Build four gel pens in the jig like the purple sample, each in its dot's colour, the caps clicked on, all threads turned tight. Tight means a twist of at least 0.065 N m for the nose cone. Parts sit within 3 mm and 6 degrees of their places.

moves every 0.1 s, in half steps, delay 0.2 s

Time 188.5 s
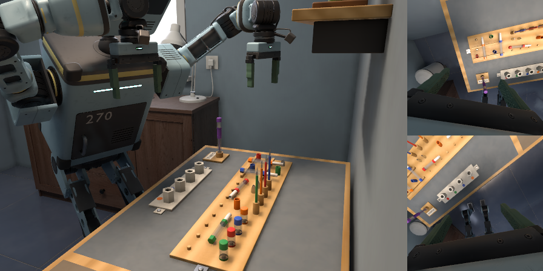C518 R453539456499600500424500435110e387500422 L544544508500600501425500434110e526492582

hold
B502498503
B506493511
B513487522
B519481533
B525476542
B529472549
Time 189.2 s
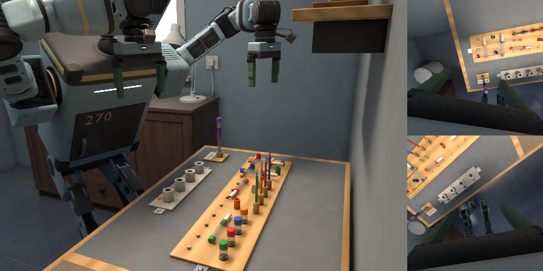C518 R457539453500600500427499431110e391500417 L545543510500600500428500431110e524492582

B532470553
B534468556
B533468556
B532470555
B530472552
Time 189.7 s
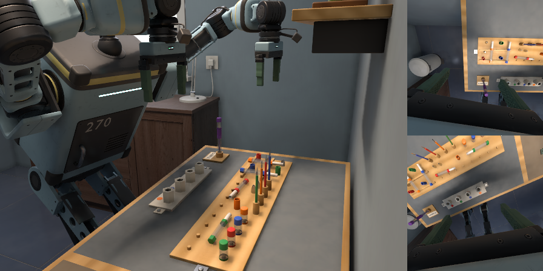C518 R475539443499600500442500418110e415500396 L550544516500600500443500418110e516492583

B527475545
B522479537
B516484527
B509490517
hold
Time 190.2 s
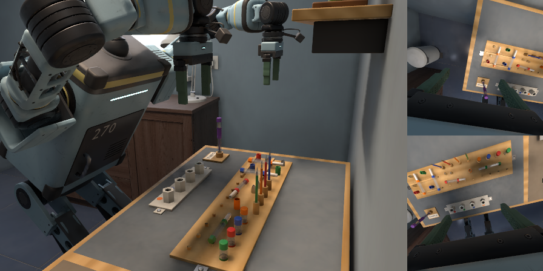C518 R492540438499600500457500409110e443500381 L554544522499600501458500409110e507492583

hold
hold
hold
hold
R500498500 L500498500
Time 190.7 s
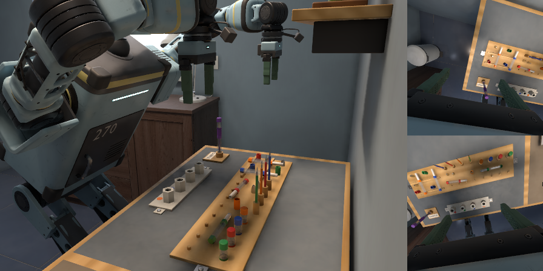C518 R493539438500600500459500409110e448500379 L554543524499600500460500408110e506492583

R498488501e517520497 L498488501e495484499
R498472501e530532496 L498470501e491462496
R500458500e532522502 L499454498499500498500e489448493
R499448503e526508508 L499448498e489448493
R499450503499500498500e521500511 L500450500e491452494
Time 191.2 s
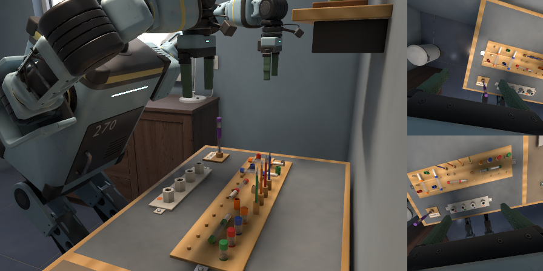C518 R493535438500600500459500409110e451504378 L554539524500600500460500408110e504488583

R500456500e515492509 L501456502e494454494
R500458500e511486510 L500458500e494454494
R502464499501500502500e504478507 L502466499e496456493
R502482499e498478501 L502482499501500502500e501466495
L502496499
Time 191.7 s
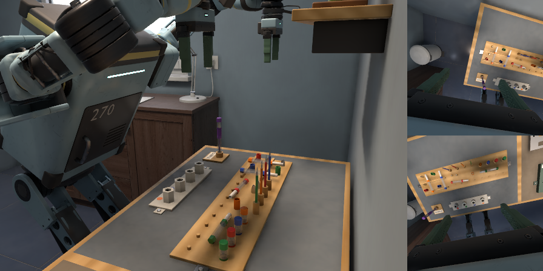C518 R493521438501600499459500409110e456503381 L553525523500600500460500408110e502474581

hold
R500502500
R500496500500500500500
hold
R501506497500502500460 L493502500
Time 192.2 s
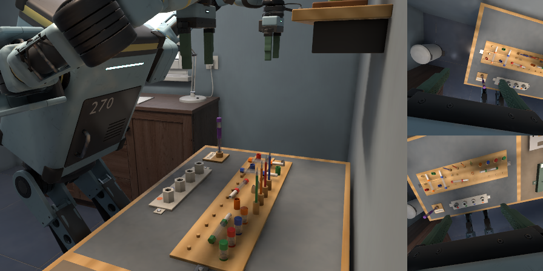C518 R493520438500600500459500409110e456500381 L554524523499600500460500408110e502470580

R504524488498504501460e487496487 L475510501498502501500
R509542473494514501460e478490479 L452520501492508502500
R513558459489530502460e470476478 L426528498487514506500
R514570454485542502460e471470483 L408534500483520506500
R515574451481552500462e479470492 L401538499478524506500
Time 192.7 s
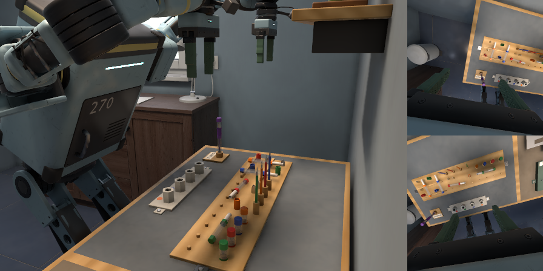C518 R495527433499600497452496413068e453499378 L546528523498600497456496410110e500471585

R514572454480556498500e495490499 L401538499476522507500
R512568458477558497500e505508501 L406536499481518507500
R511570460475558494500e513516506 L417532499487514506500
R512568462476558491500e514516508 L439524500
R510566463475558490500e515514509 L462516500498502501500
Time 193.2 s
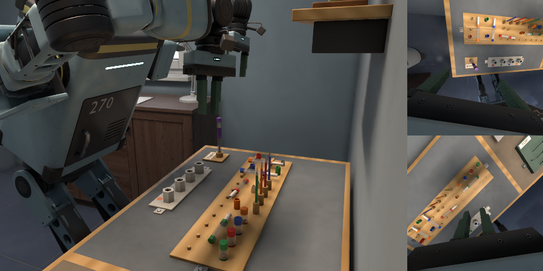C518 R499547421493598479415483450022e450495376 L520538523491597479441478422110e494483603

R511566465474558488500 L484506500
R511570468475556485500
R509574469473554483500 L500500500
R507576470474552481500 L500500500
R507584473474548481500
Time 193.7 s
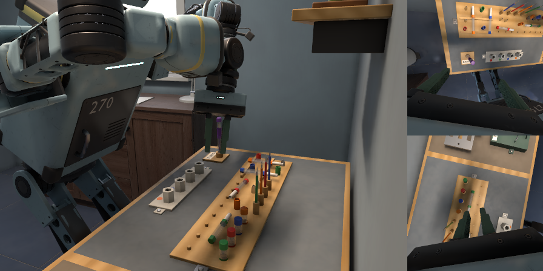C518 R502567411487591461401489506022e455501379 L513541523489597478440476424110e492487607

R507588477477540481500
R506590482484528486500
R503582489493516493500
R501564495
R502540499499500498500
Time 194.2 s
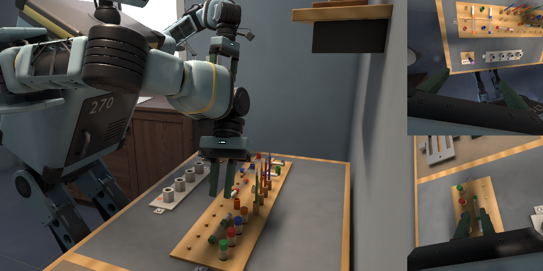C518 R504590405484584449410508542022e461513384 L513541523489597478440476424110e492487607

R500516500
hold
hold
R500500500
R500504500
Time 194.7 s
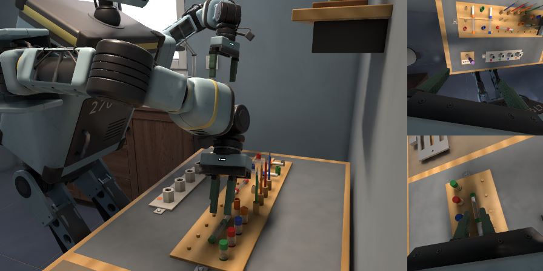C518 R504597404484584448410510543022e462519385 L513541523489597478440476424110e492487607

R503514501
R503522501
R503528501e504508507
R502526499
R500518500
R500512500
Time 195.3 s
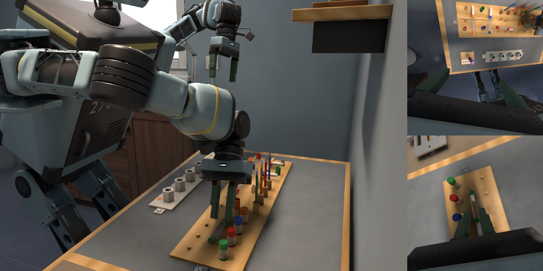C518 R504602404484584448410509543022e463521386 L513541523489597478440476424110e492487607

R500506500
hold
R500500500500500500477
hold
hold
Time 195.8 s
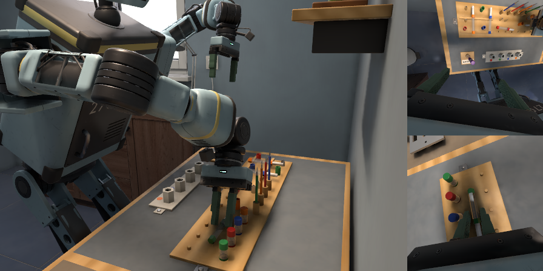C518 R504605404484584448410510543022e463523387 L513541523489597478440476424110e492487607

hold
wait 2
R498478501
R499456505505498501500
R495442522522492510500
R487436541539484518500
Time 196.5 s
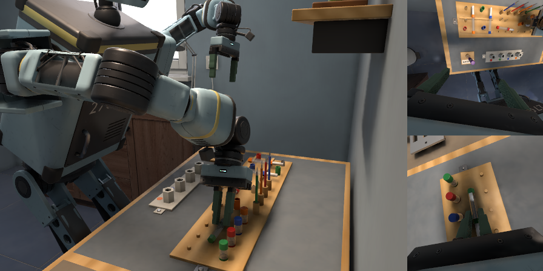C518 R504603404484584448410509543015e463522386 L513541523489597478440476424110e492487607

R482442555551478523500
R479454565558474523500
R479464569562472521500
R480470571563472518500
R480474571565472514500
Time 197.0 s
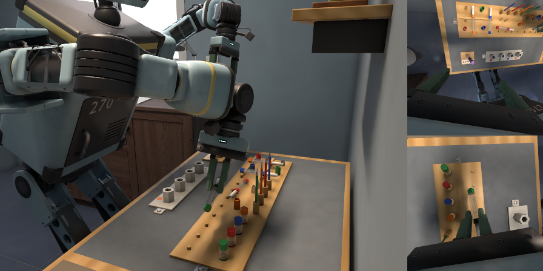C518 R500588416476595480405481525015e458516379 L513541523489597478440476424110e492487607

R479476569566472509500
R479478569567472506500
R479480574568474503500
R479482576567478499500e487552494
R477482577568480496500
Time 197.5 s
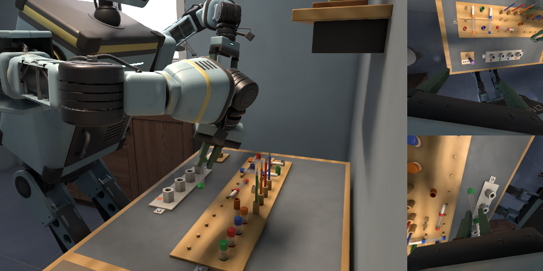C518 R495580436464588530407468481015e453526374 L513541523489597478440476424110e492487607

R474484584564482494500
R473492587559484492500
R476506583539490495500
R479520569518496499500
R487530543506500499500
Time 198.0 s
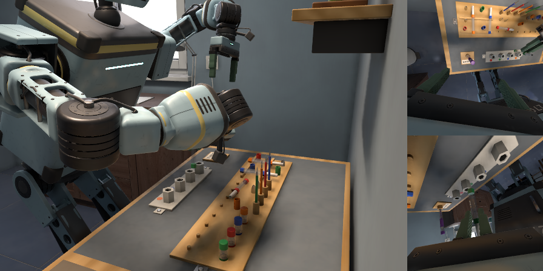C518 R488576458457559569413494451015e450543375 L513541523489597478440476424110e492487607

R493532516
R498520501
R502508499
hold
hold
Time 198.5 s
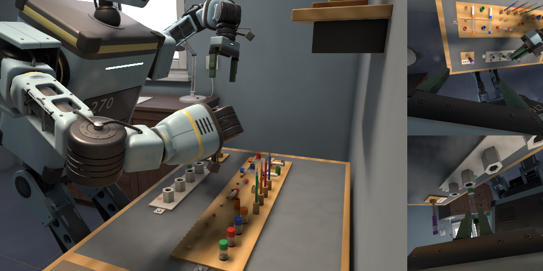C518 R485582468457553573414500449015e450551379 L513541523489597478440476424110e492487607

hold
R499504498
R499508498
R500510500
R500510500
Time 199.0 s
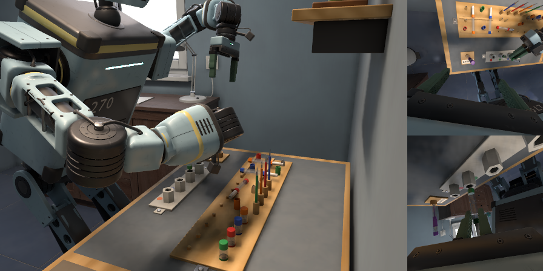C518 R485583468457553573414499449015e450551379 L513541523489597478440476424110e492487607

R500510500
R500510500
R500510500
R500510500
R500510500
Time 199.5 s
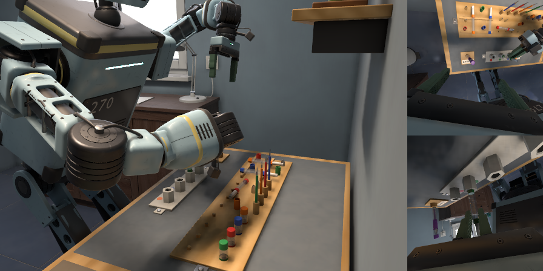C518 R485586468457553573414499449015e450552379 L513541523489597478440476424110e492487607

R500510500
R500512500
R500512500
R500510500e503496501
R500510500e503496501
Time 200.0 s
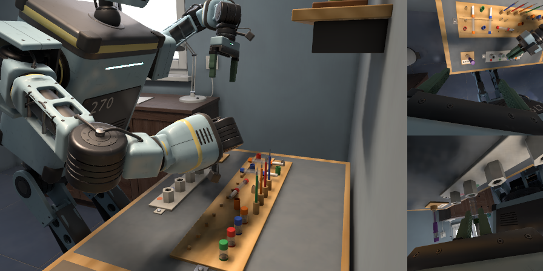C518 R485589468457553573414499449015e450553380 L513541523489597478440476424110e492487607

R500510500
R500510500
R500510500
R500510500
hold
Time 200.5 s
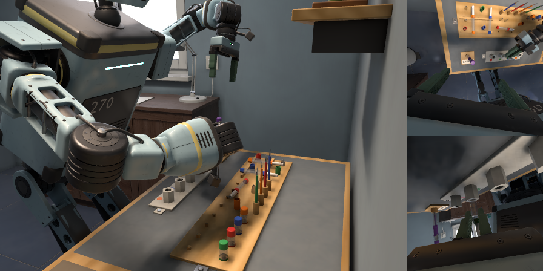C518 R485592468457553573414499449015e450554380 L513541523489597478440476424110e492487607

hold
R500502500499500498511
hold
hold
hold
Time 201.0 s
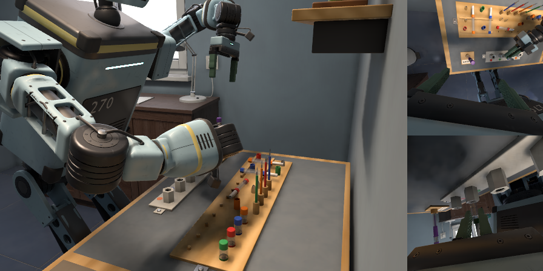C518 R485593468457553573414500449023e450554380 L513541523489597478440476424110e492487607

hold
hold
hold
hold
L501500502
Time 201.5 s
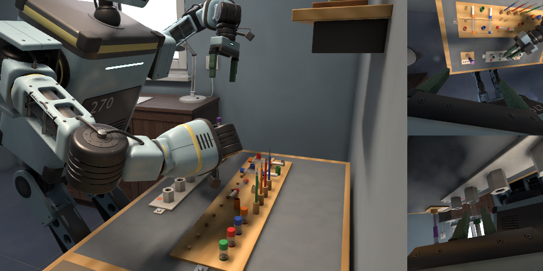C518 R485593468457553573414500449026e450554380 L513541523489597478440476424110e492487607

L501498506500498500500
L503498510500496500500
L505498511497494499500e487504510
L506496513497494499500e485504514
L504496518499494498500e485506514
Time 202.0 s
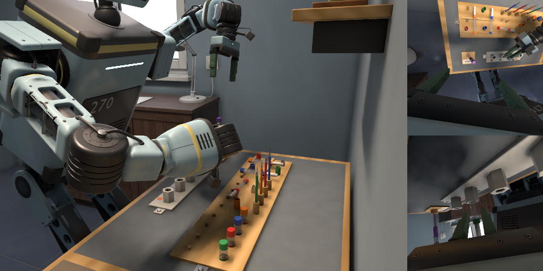C518 R485593468457553573414500449026e450554380 L513540524490597478441476423110e492488608

L505498520500492500500e485508514
L505498520498490501500e484512517
L506496522497490499500e483514518
R500500500 L506498522497490499500e481514519
L505500523498490501500e482518520
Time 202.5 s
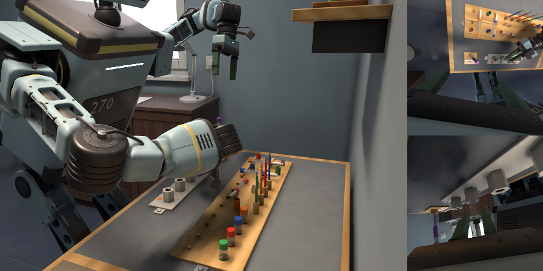C518 R485593468457553573414500449026e450554380 L515539529492596475447475419110e487490613

L505498523496492500500e484522517
L504500521496492500500e484524519
L504502521497490502500e485526518
L501502518495490503500e488528514
L500504516492492502500e488534514
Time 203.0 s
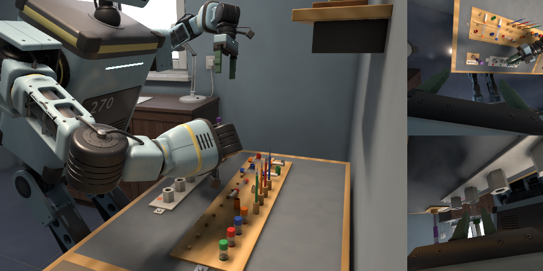C518 R485593468457553573414500449026e449554380 L516539536494595471455471416110e482496618

L500506512492494502500e491534512
L498506508495496503500e496532509
L499506505495498503500
L498506501495498503500e503534505
L499508498495500503500e508536502
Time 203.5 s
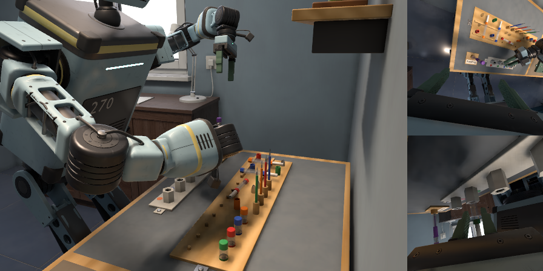C518 R485593468457553573414500449026e450554380 L516540539493593464461465415110e480505622

L497508495495502503500e510536501
L497506490496502505500e515534498
L496506486496504505500e521530492
L497506483497506502500e523530491
Re500502500 L497504483498506501500e523526488
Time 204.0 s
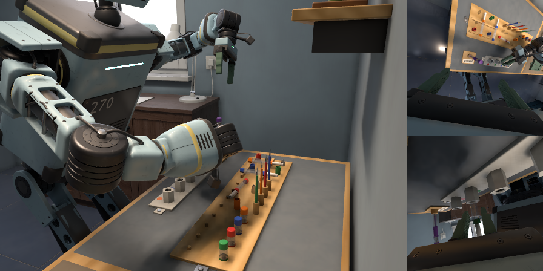C518 R485593468457553573414500449026e450554380 L515542537489591460461459417110e482515622

L496502482500506500500e526522489
L495500477500508500500e532518483
Re500500500 L495502477503510501500e529510482
L497500480503510501500e527504483
L496498482503508498500e528502481
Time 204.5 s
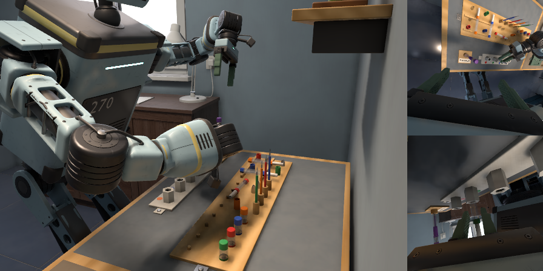C518 R485593468457553573414500449026e449554380 L514543532486591460456458421110e489521619

L496498482505508497500e526498482
L497496483505508497500e527498479
L498496485505508497500e524492481
L497498488507508496500e519490486
L497496488507506496500e520488483
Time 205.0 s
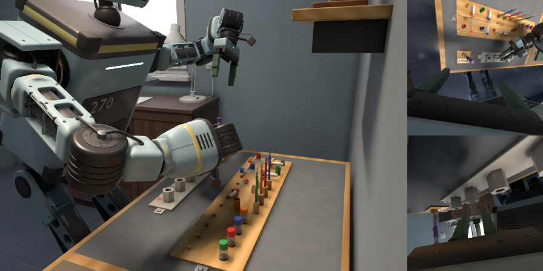C518 R485593468457553573414500449026e449554380 L513543527485593466449463423110e496522613

L498496489507506496500e518488484
L499496491507506496500e517486482
L499496491507504496500e515484486
L499496494505504497500e512486488
L500496496505504497500e509490492
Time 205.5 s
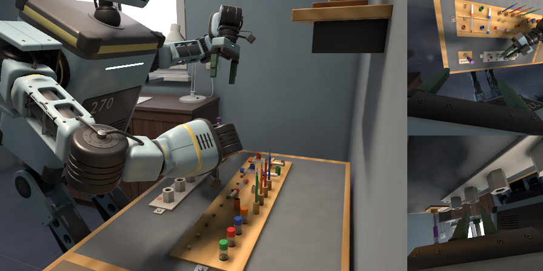C518 R485593468457553573414500449026e449555380 L513541524487595473443470424110e502518609

L500498496505502497500e509492492
L501498497503502498500e507492493
L499500498502502499500e504496495
L500498500502500499500e503498498
Le502498499
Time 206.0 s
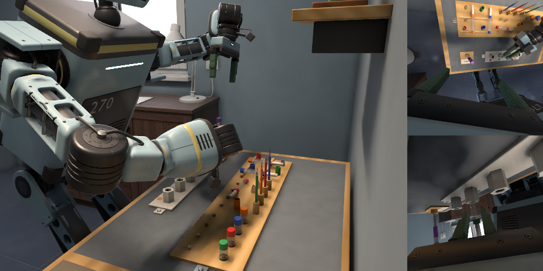C518 R485593468457553573414500449026e449555380 L513541523489597477440475424110e504515606

hold
hold
hold
R507486489 L512510488500506500460
R513468476 L526520477501516497460
R518450468500498496500 L537526468501534497460
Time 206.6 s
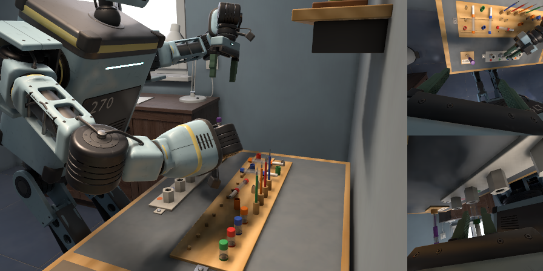C518 R485593468457553573414500449026e449555380 L513541523489597478440476424110e504515606

R514434466497496488500 L543530462501550497460
R511424460494492478500 L541530463501558497460e539508448
R507420454491488470500 L539530467501564497460e536508448
R500422446490484464500 L536528471498566497464e531510451
R491428442488482461500 L533528473497566499500
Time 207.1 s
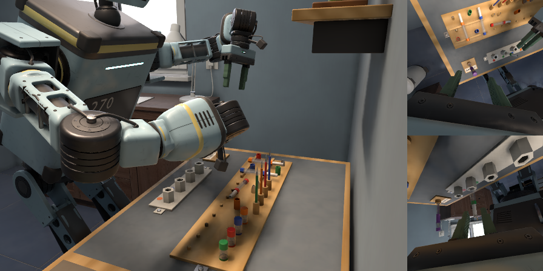C518 R489578459460559570416506446026e449546375 L522548514483597483417477450052e513518595

R486432438486480457500e466436460 L531526474496566500500
R481442434483478457500 L528526473494566501500
R474448431481476458500 L528526476495566503500
R469452430482474459500 L528526476493566504500e520510448
R464458426482474462500 L528528476491566508500e515496456
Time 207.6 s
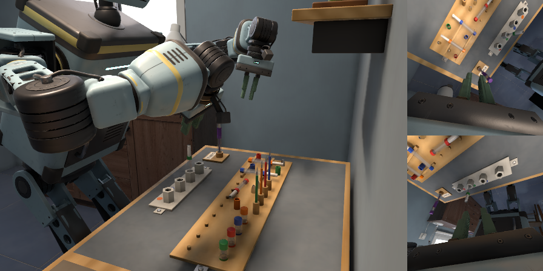C518 R486559443476580555434528430026e441529364 L531555507475597493403476510016e521521581

R459464424478474464500 L526528477491566508500e513492457
R456466424477474467500 L524526478489564509500e512490455
R451468424479474469500 L525526480487564510500e511494453
R448472422479478473500 L527528479486564511500e511492449
R445476421481482481500 L526534477485564514500e509498445
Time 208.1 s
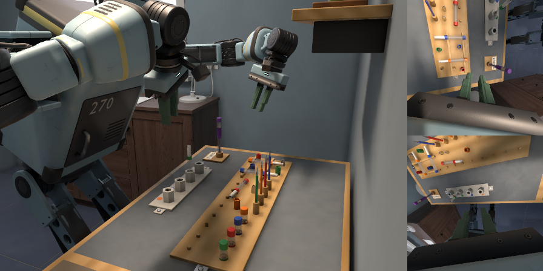C518 R475547422497594535465532412026e423520354 L539563500466594504431472566016e526521568

R445480426488488488500 L526534477485564514500e506496445
R449484435494494494500 L525538480483564515500e506506440
R459486452 L525540480482562516500e503520440
R473490467 L524544478481560519500e498518436
R488496484 L525554480481558519500e497518427
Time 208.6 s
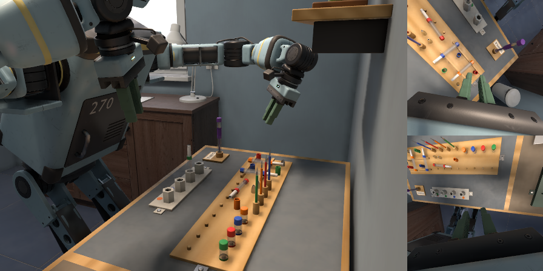C518 R460541402510597522484524404026e397517349 L546572495458590514486479597016e528521552

R497500495 L525560480481554519500e492528421
L522570482485542514500
L517576485491526508500
L511564491495512503500
L505546497
